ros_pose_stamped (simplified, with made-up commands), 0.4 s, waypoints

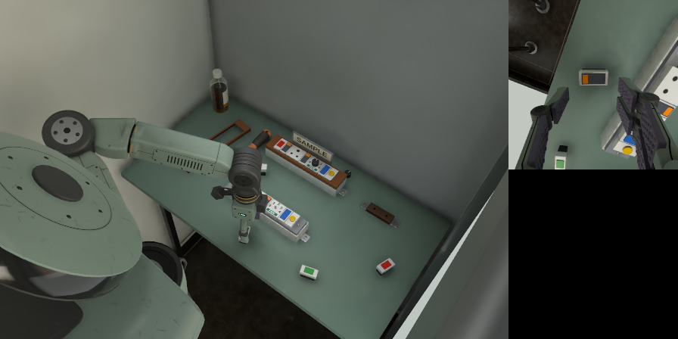R 545 51 72, 0 1 -100, 89 45 1, 62. Base. Camera 94 -374 1130, 45 40 -80, 65 -76 -1
pose: {position: {x: 0.5449, y: 0.0513, z: 0.0716}, orientation: {x: -0.526, y: -0.850, z: -0.003, w: 0.000}}
gripper: {position: 0.0617}
base: {forward: 0.0000, left: 0.0000, turn_left: 0.000}

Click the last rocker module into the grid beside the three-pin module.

pose: {position: {x: 0.5455, y: 0.0512, z: 0.0419}, orientation: {x: -0.527, y: -0.850, z: -0.002, w: 0.000}}
